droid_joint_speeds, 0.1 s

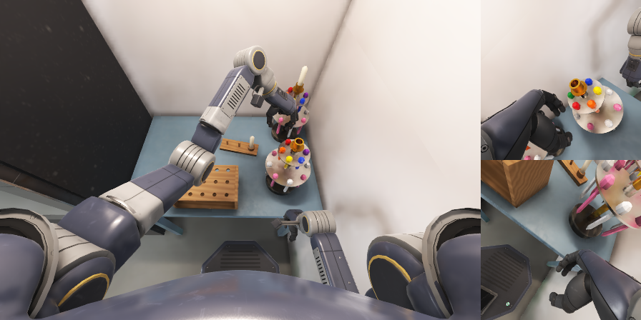R joints -4 -34 1 116 0 -69 4, 213 -191 63, -42 1 -91, 91 0 -42, 41, tips 15 19 124, 24 75 126, 7 74 125, -10 40 66, -22 39 60. L joints -22 62 -12 49 44 -92 -59, 527 -138 317, 0 0 -100, 11 99 0, 40, tips 16 -19 124, 24 -74 125, 6 -74 125, -10 -40 65, -22 -39 59. Torso joints 700. Base. Head 0 59. Camera 101 -1 786, 51 0 -86, 0 -100 0

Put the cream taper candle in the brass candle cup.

[0.00, 0.00, 0.00, 0.00, 0.00, 0.00, 0.00, 0.58, 0.000, 0.000, 0.000, 0.000, 0.000, 0.000, 0.000, 0.000, 0.000, 0.000, 0.000, 0.000, 0.000, 0.000, 0.000, 0.20, -0.31, 0.09, -0.09, -0.38, 0.68, 0.53, 0.59, 0.000, 0.000, 0.000, 0.000, 0.000, 0.000, 0.000, 0.000, 0.000, 0.000, 0.000, 0.000, 0.000, 0.000, 0.000, 0.000, 0.000, 0.000, 0.00, 0.00, 0.00]
